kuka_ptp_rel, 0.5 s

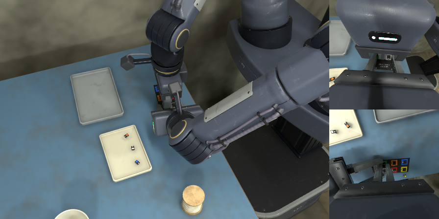R joints -44 48 -27 93 2 51 39, 465 -22 825, 0 0 -100, -28 -96 0, 9. L joints -3 52 0 91 40 59 51, 464 -5 816, -23 -79 -57, -96 28 0, 42. Torso joints 423. Camera 736 463 1511, -30 -53 -79, -88 47 1

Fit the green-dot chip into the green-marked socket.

R: PTP_REL {A1 0.36, A2 0.46, A3 0.12, A4 0.13, A5 0.08, A6 -0.65, A7 -0.18}
R: GRIP(0.0)
